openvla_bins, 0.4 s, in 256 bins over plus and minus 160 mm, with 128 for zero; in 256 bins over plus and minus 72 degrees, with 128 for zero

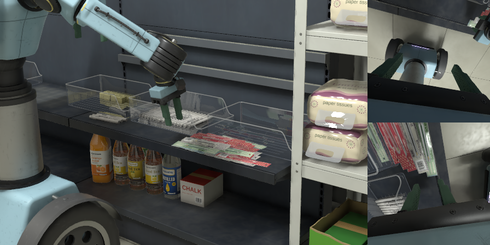R -31 -12 1939, 19 91 38, -66 40 -63, 40. L -288 -269 1899, 3 95 31, 76 18 -62, 110. Camera 678, -3 -95 -31

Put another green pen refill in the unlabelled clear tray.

126 161 136 128 128 128 93 128 128 128 128 128 128 255
